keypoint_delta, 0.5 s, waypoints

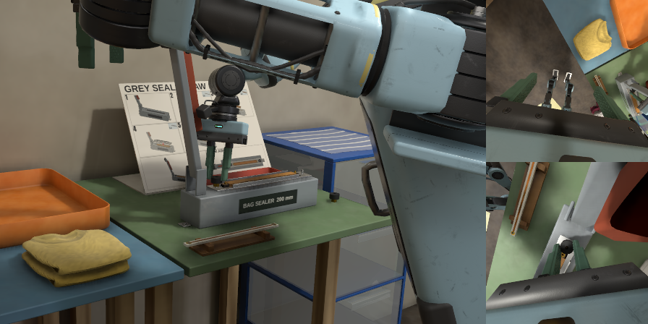R -43 337 1296, -6 97 -22, -97 0 26, 24. L -201 61 884, 0 100 0, 13 0 99, 110. Base. Camera 441, 1 23 97, 100 -4 0

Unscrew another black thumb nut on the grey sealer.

R517499484445500488485501574 L500500500 B500500500
